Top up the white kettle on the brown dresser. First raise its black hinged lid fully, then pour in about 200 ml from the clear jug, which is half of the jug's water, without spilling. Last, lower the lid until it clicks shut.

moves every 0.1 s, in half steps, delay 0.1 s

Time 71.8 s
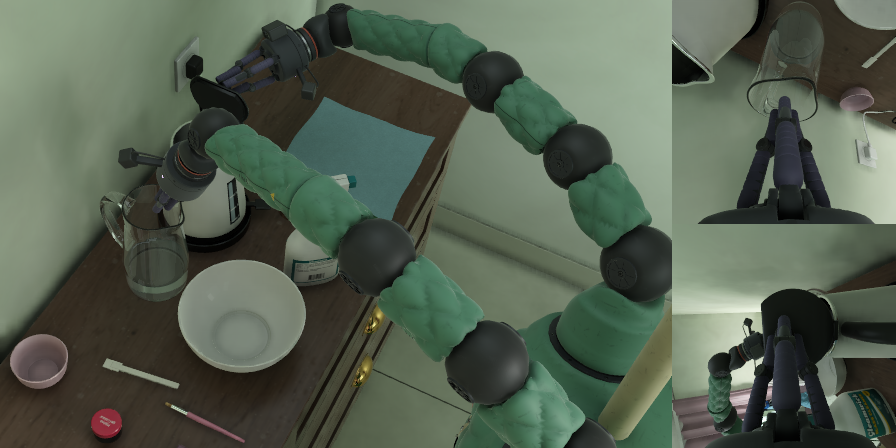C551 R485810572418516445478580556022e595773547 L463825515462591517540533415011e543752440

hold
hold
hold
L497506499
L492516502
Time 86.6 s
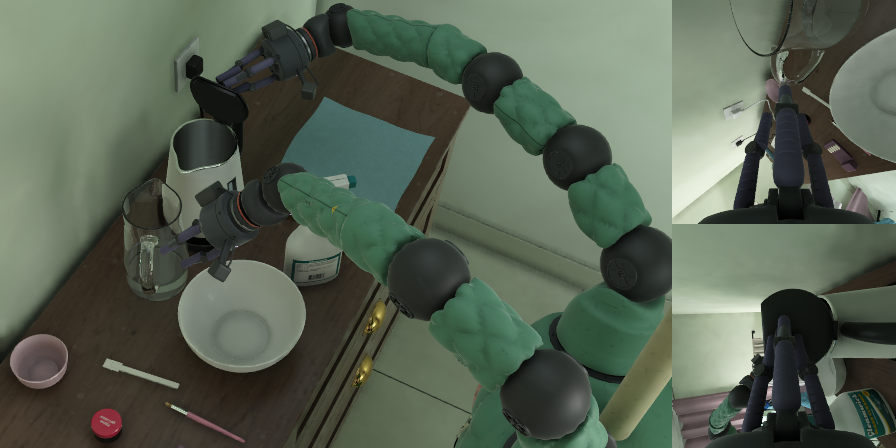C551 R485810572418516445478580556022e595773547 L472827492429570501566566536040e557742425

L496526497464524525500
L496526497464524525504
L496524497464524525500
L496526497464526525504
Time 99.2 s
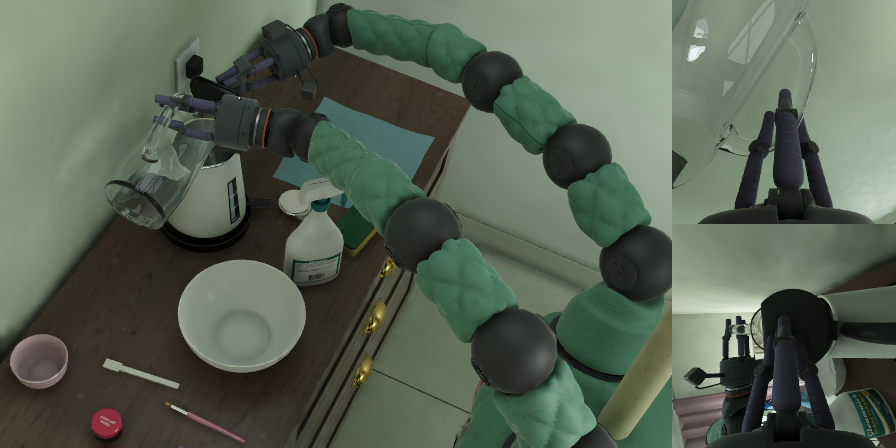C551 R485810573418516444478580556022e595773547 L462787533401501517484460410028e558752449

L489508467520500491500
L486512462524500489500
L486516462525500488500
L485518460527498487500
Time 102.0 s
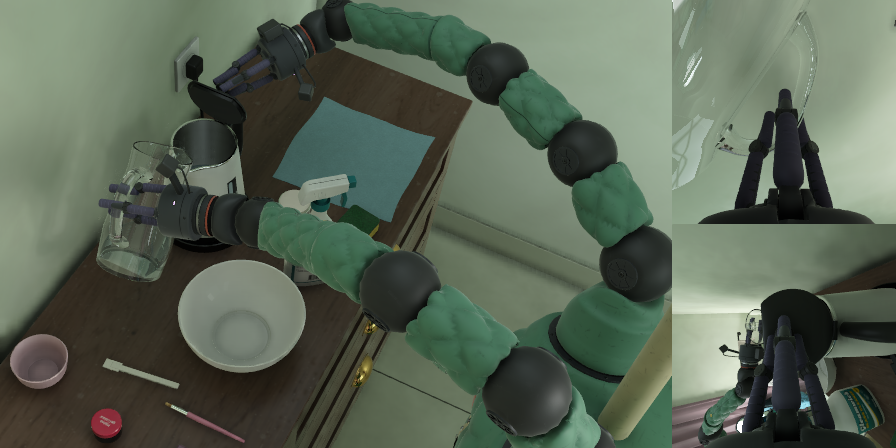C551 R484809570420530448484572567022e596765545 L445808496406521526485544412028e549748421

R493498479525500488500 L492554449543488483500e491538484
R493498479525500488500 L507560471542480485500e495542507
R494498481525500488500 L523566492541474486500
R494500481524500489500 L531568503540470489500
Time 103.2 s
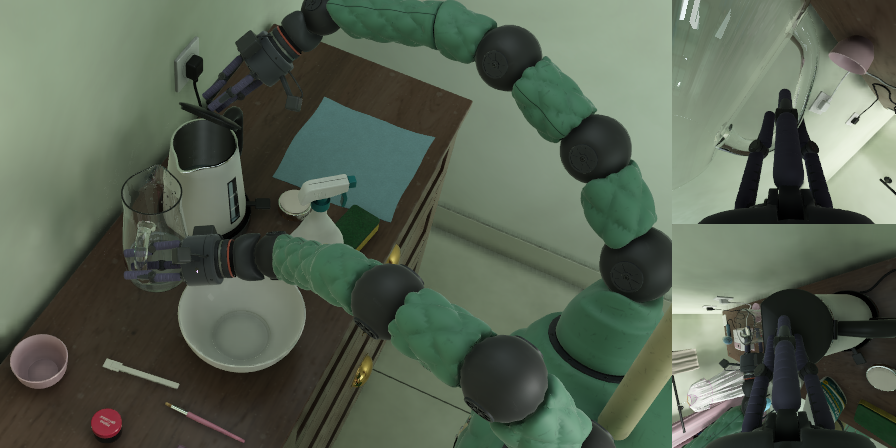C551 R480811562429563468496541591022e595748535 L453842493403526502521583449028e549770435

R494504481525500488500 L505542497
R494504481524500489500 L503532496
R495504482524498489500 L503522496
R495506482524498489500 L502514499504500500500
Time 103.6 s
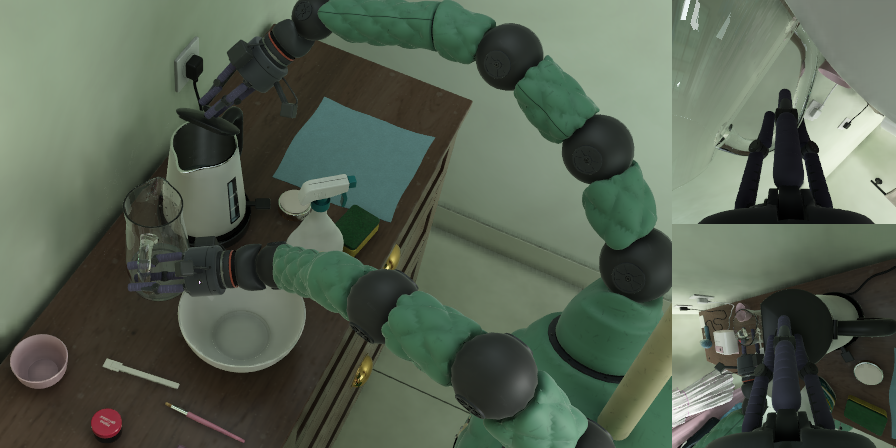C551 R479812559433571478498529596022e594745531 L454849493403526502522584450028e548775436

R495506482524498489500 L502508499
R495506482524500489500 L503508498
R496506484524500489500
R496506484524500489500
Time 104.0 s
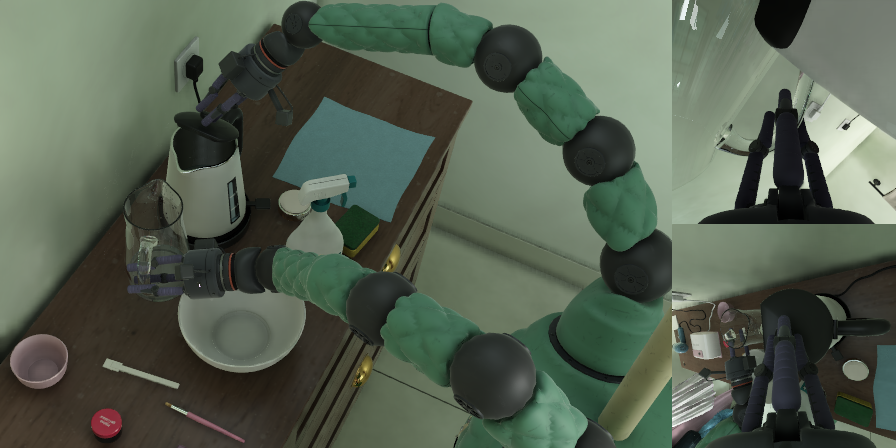C551 R478814557438578488500515599022e592743528 L454849493403525502521585451028e548776436

R496508484524498489500
R496508484524498489500
R496508484524498489500
R496510484524500489500
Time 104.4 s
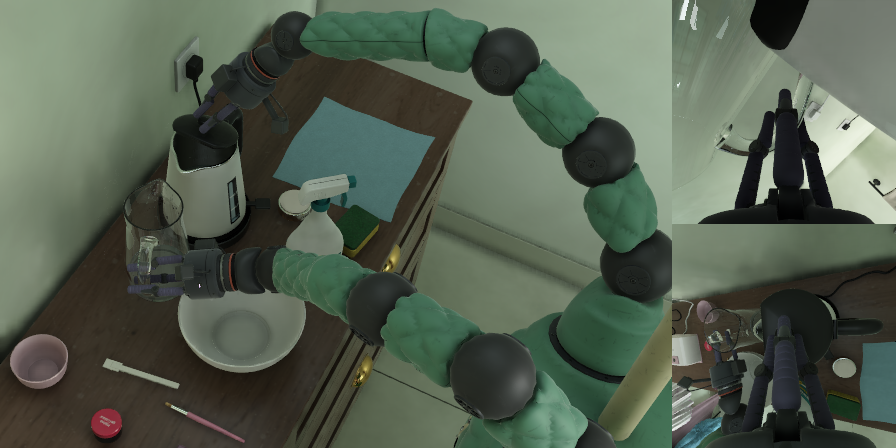C551 R477816555443582498500502600022e590742524 L454849493403525502521585451028e548776436

R497510486524500489500
R495510487525500488500
R496510489524500486500
R496510489524498486500
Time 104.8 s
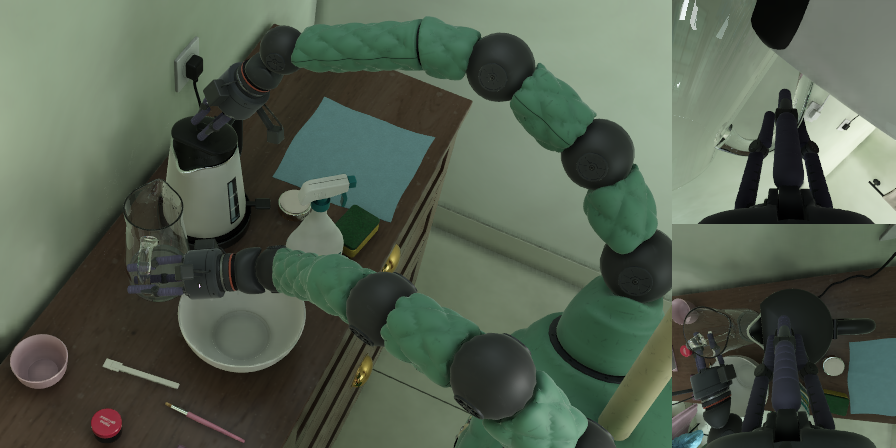C551 R476819553449585510500488599022e588741521 L454849493403525502521585451028e548776436

R498508492521498488500
R499504494518498492500
hold
hold
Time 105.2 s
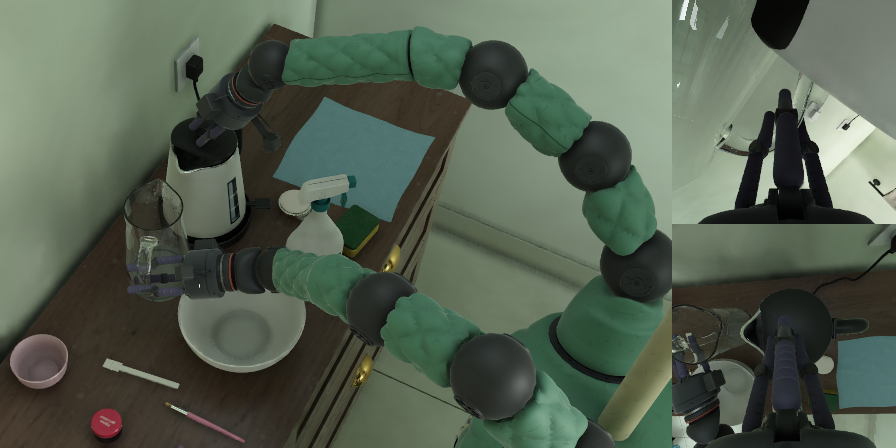C551 R476820552454587520499477597022e585742518 L454849493403525502521585451028e548776436

hold
hold
hold
L502492499498500501500
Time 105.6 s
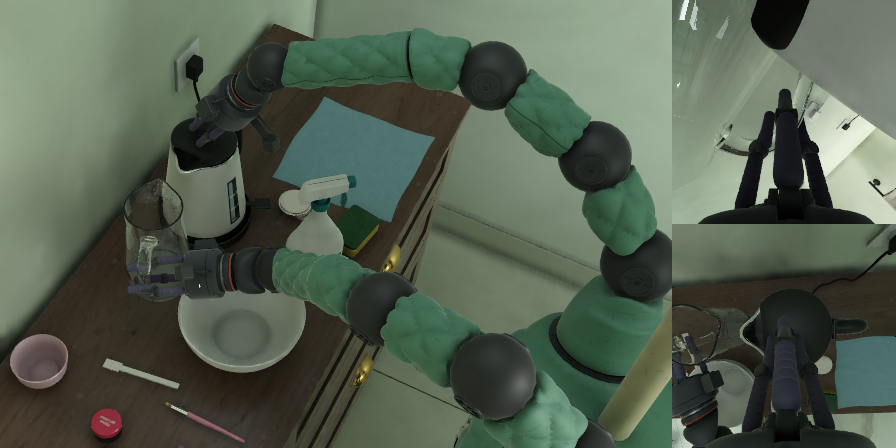C551 R476820553454586520499477597022e585742518 L454849493403525502521585451028e548776436

hold
hold
L503494496
hold
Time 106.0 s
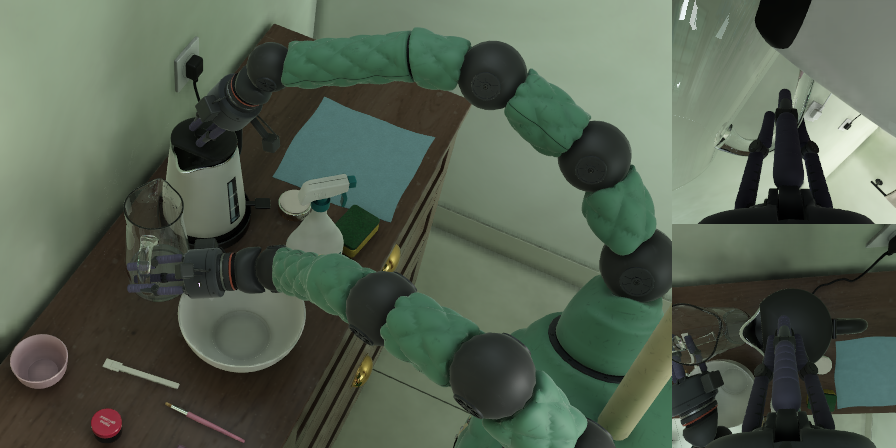C551 R476820553454586520499477597022e586742518 L453849493403525503520584450028e548775436

L503492496498500501500
hold
hold
hold
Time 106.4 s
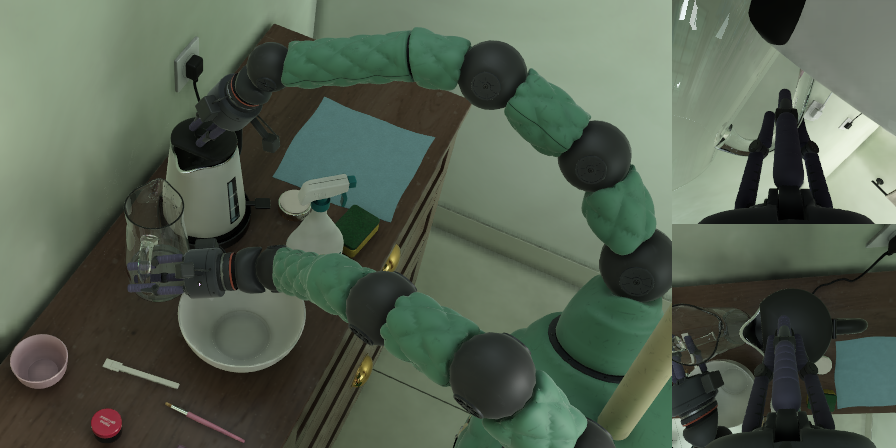C551 R476820553454586520499477597022e586742518 L454849493403525503520584449028e548775436

hold
R503496496503500498500 L501498497502500499512
R503496496505500497500 L501500497502500499518
R502498495507500496500 L502506499503498498500
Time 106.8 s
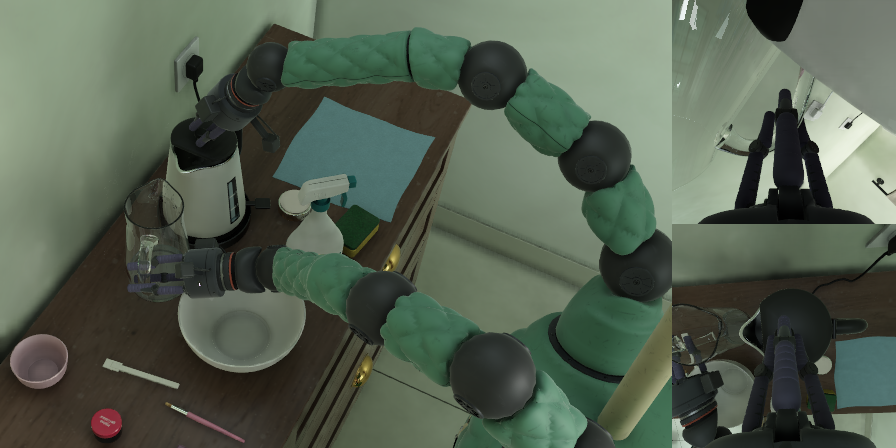C551 R476820553454587520499476597022e585742517 L453849493403525503520584450028e548775436

R502500495510500494500 L504512500505498497525
R501502493510500494500 L504512503
R501504493510500494500 L504510503501498497522
R501504493 L502504503497498499500
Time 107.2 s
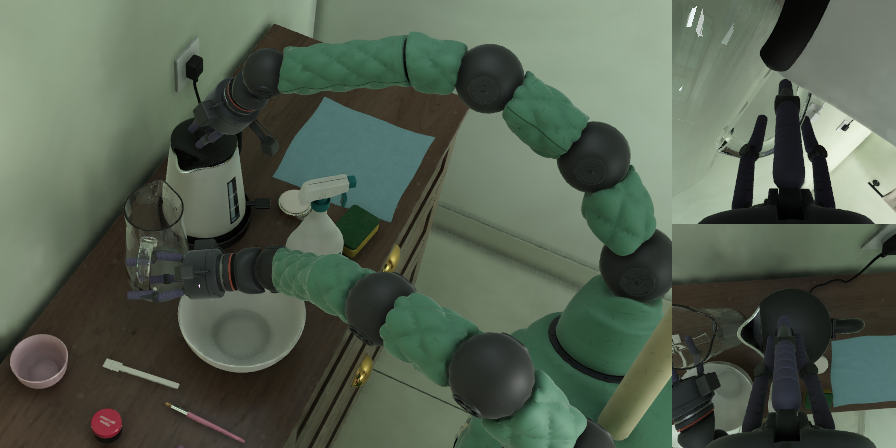C551 R476821552457586525498471596022e584743516 L454851494403526502522585451058e548777437

R501504493505500497500 L502498503
R501506493 L502496503497498502500
R502510492
R502512492 L501498502
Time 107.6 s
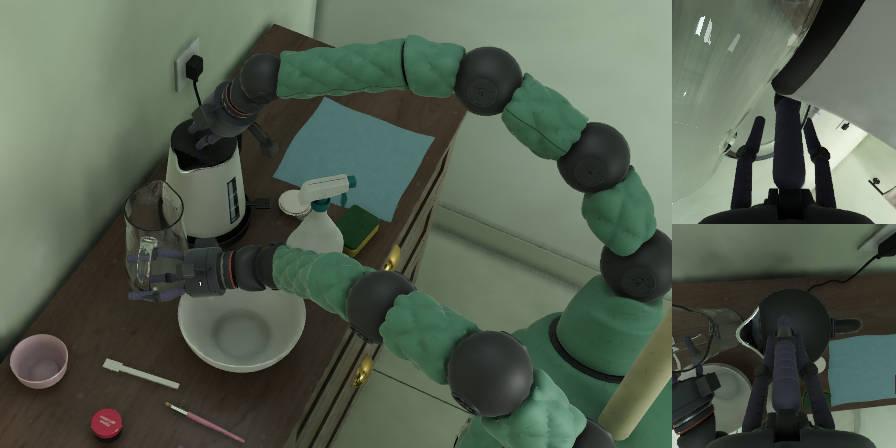C551 R476821552457586527498469595022e584743515 L454851495403526501522584450058e548777438

R504514491
R504516491
R506520490 L501498497
R506522490
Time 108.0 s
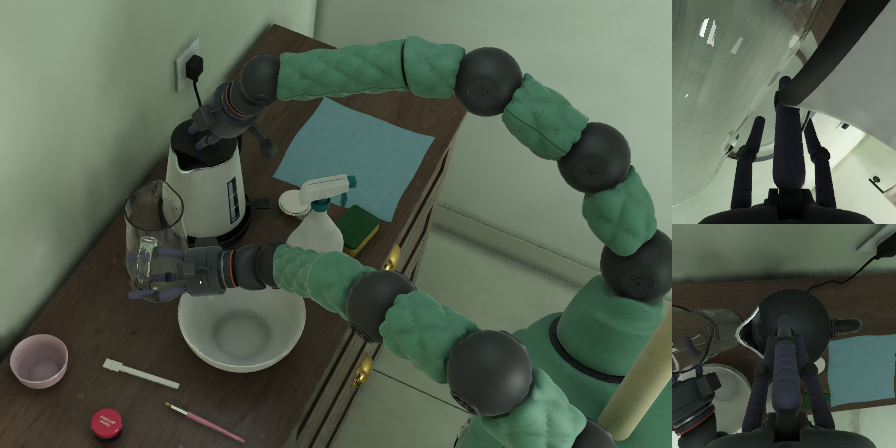C551 R476822552457586528498468595022e584743515 L454851495403525501522584450058e548778438

R506522490
R509522491
hold
hold
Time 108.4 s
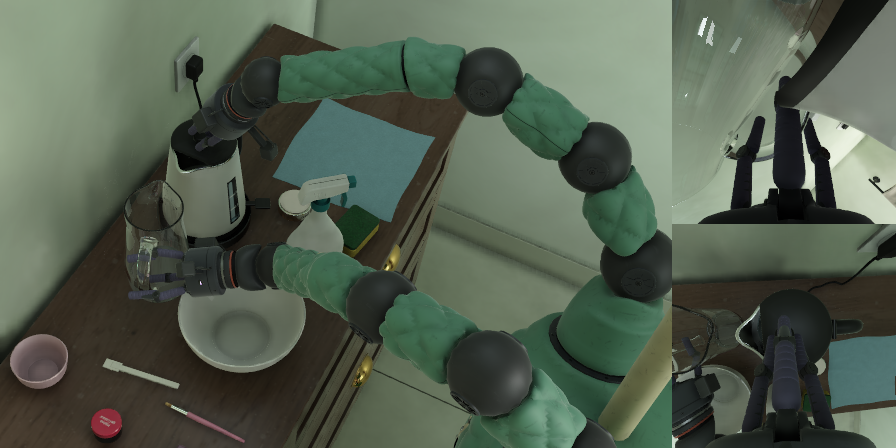C551 R476822552456585528498468595022e584743515 L454851495403525501522584450058e548778438

hold
R507520492498500497514 L501496497500502500500
R507518492 L502496495500504500500
R505514493 L505494493499506498500
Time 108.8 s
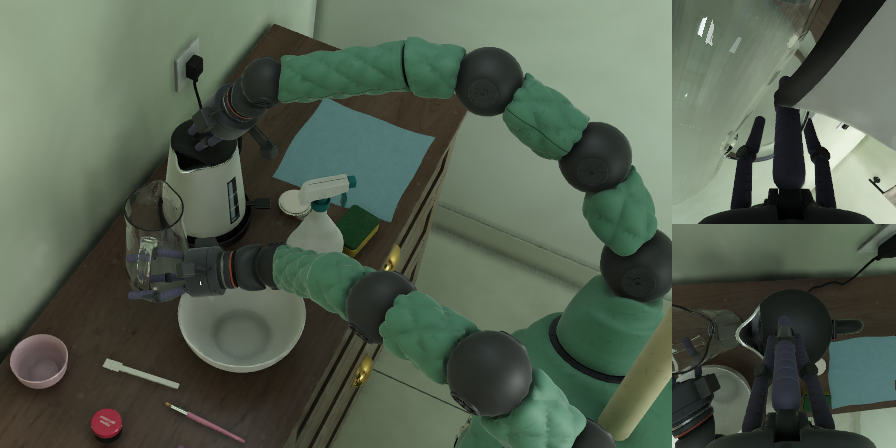C551 R476822552456585528498468595022e584743515 L454851495403525501521584450058e548778438

R503508494 L509492492499508498500
R503500496 L519488494500508500500
R503496496 L529486495
R503492496 L539486496
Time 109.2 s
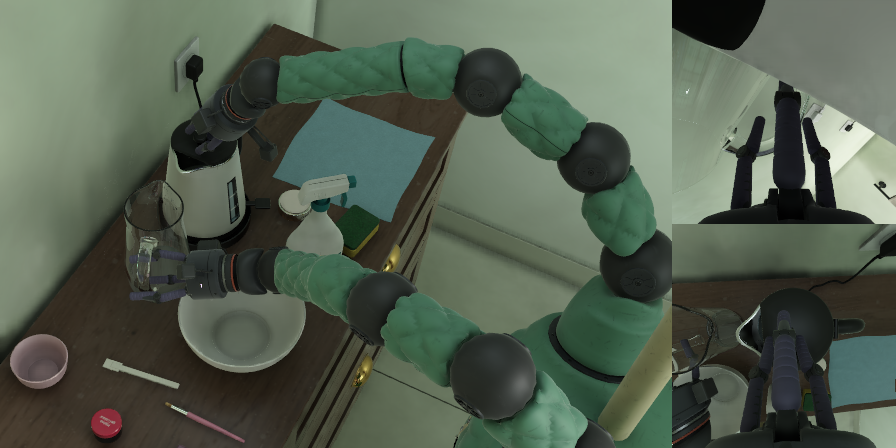C551 R476823552457586528498468595035e584743515 L457850494404526505520583448058e549775435

R504488495499500498503 L544484496
R509476492 L545486495
R516464488500500500507 L543486494
R523450485 L537488496
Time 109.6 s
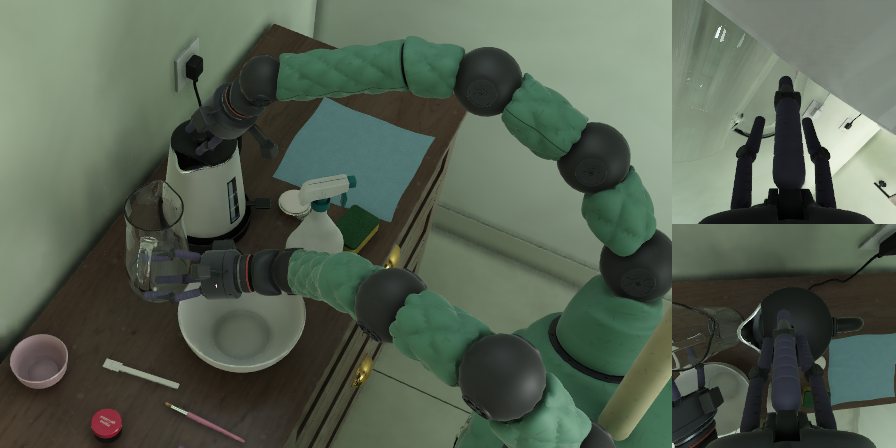C551 R476820551458586527498469595041e584742515 L462848494404526506519583448058e551771435

R528444480500500500504 L528490496
R524450482
R520460487
R513476490
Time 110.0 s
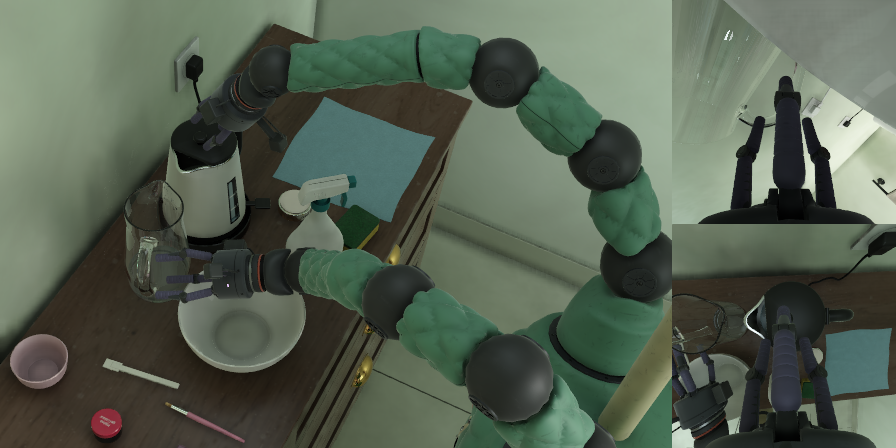C551 R480813548458586527498469595045e589736514 L466848493404526506519584449058e553769435

hold
hold
hold
hold
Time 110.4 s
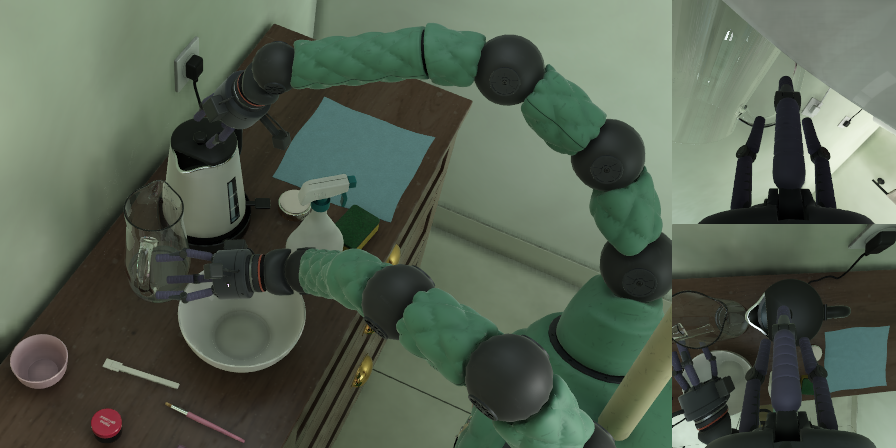C551 R481812548458586527498469595045e590735513 L466848493404526505519583449058e553769435

R512490498500500500504 L514486497500500500504
R526482497500500500515 L529472495500500500513
R548468496 L556452494
R568458494500500500526 L574436493500500500517
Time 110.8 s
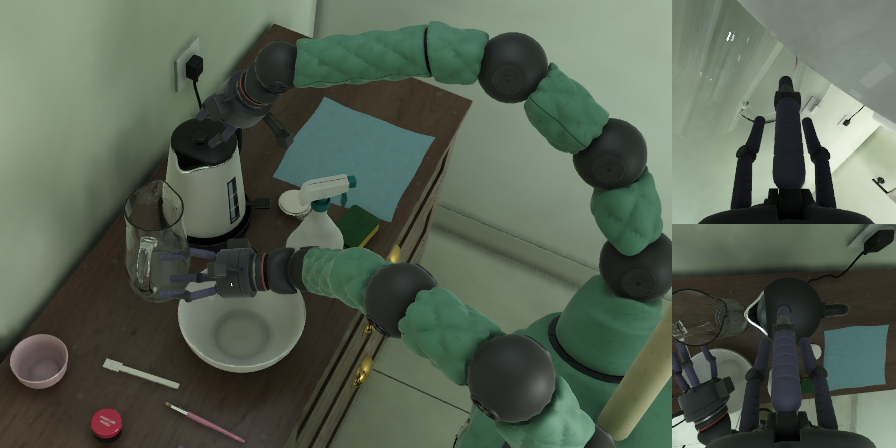C551 R484810548458586527498469595051e592732514 L469845493404526505519583449058e555766434

R581450494 L575438495
R583450493500500500508 L562448495
R570456493 L538470495
R552468494 L519484496
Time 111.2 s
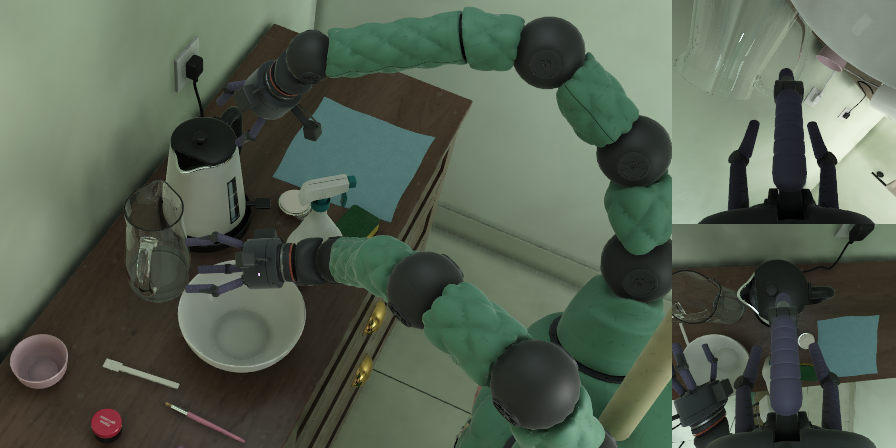C551 R497802547457586527498469595075e604724513 L480836493404526506519583448075e560757432

R532480496
hold
L503496496
hold
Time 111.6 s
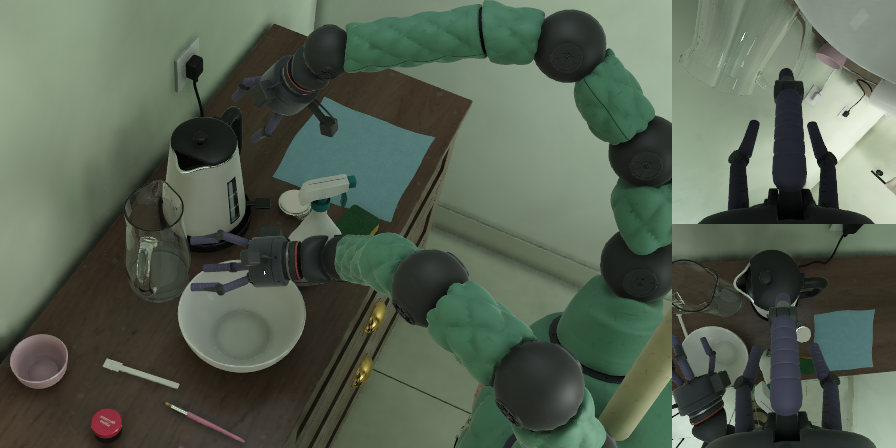C551 R499801547458586527498469595075e608722513 L480836493404526505520583448075e560757432

hold
hold
hold
hold
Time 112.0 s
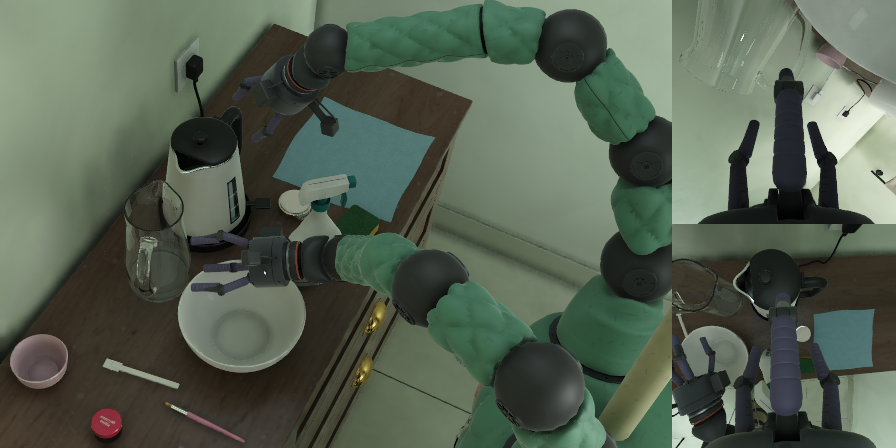C551 R500801547458586527498469595075e608722513 L480836492404526505520583448075e561757432

hold
hold
hold
hold
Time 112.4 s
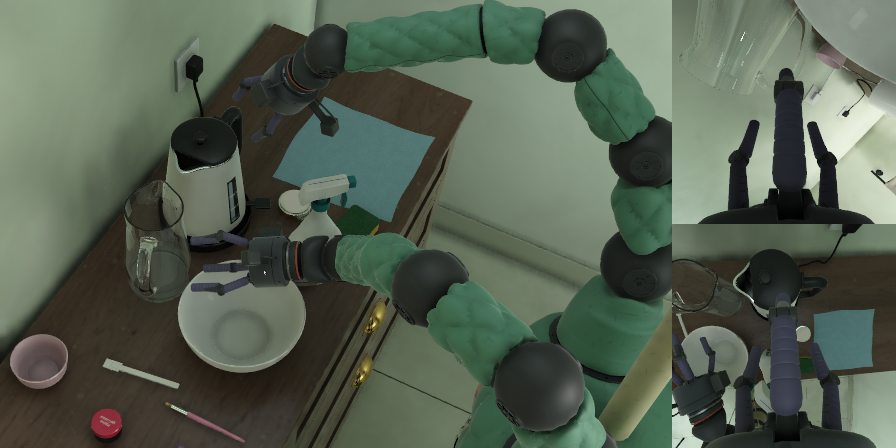C551 R500801547458586527498469595075e608722513 L480836492404526505520583448075e561757432

hold
hold
hold
hold
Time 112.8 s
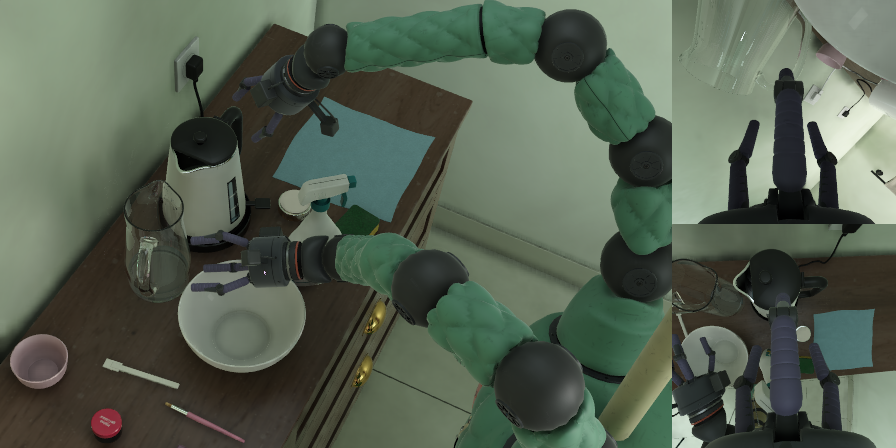C551 R500801547458586527498469595075e608722513 L480836492404526505520583448075e561757432

hold
hold
hold
hold
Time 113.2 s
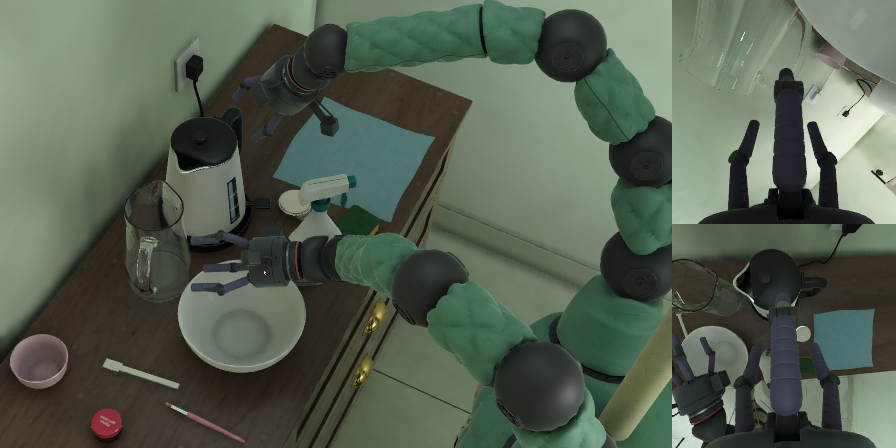C551 R500801547458586527498469595075e608722513 L480836492404526505520583448075e561757432

done
